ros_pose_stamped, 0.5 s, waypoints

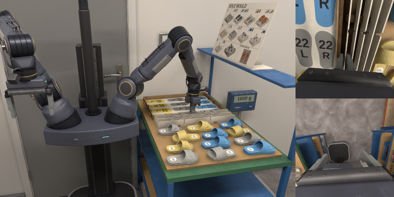R 411 -170 306, 0 0 -100, 0 -100 0, 110. L -10 569 44, -1 0 -100, 100 2 -1, 10. Base. Camera 1205 80 642, -92 17 -36, 18 98 0
right_pose: {position: {x: 0.4114, y: -0.1696, z: 0.3063}, orientation: {x: 1.000, y: 0.000, z: -0.001, w: 0.000}}
right_gripper: {position: 0.1100}
left_pose: {position: {x: -0.0098, y: 0.5687, z: 0.0437}, orientation: {x: -0.701, y: -0.713, z: 0.003, w: 0.002}}
left_gripper: {position: 0.0096}
base: {forward: 0.0000, left: 0.0000, turn_left: 0.000}

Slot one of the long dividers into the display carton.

right_pose: {position: {x: 0.4117, y: -0.1702, z: 0.3061}, orientation: {x: 1.000, y: 0.000, z: -0.001, w: 0.000}}
left_pose: {position: {x: -0.0094, y: 0.5688, z: 0.0445}, orientation: {x: -0.704, y: -0.710, z: -0.002, w: 0.000}}
left_gripper: {position: 0.0000}
base: {forward: -0.0001, left: 0.0002, turn_left: -0.001}
